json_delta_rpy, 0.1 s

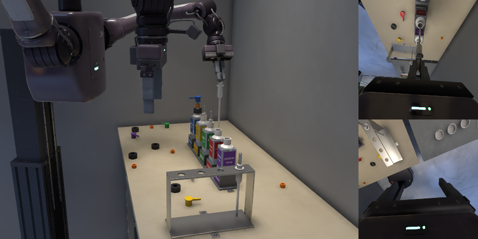R 376 -400 450, 0 0 -100, 0 -100 0, 110. L 541 192 396, 15 -48 -87, 95 30 0, 8. Base. Camera 489 -1134 634, -7 95 -29, 100 8 1

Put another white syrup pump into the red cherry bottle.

{"left": {"position": {"x": 0.2, "y": 0.2, "z": -4.8}, "rotation": {"roll": 0.2, "pitch": 0.1, "yaw": 0.0}, "grip": 0.00}}
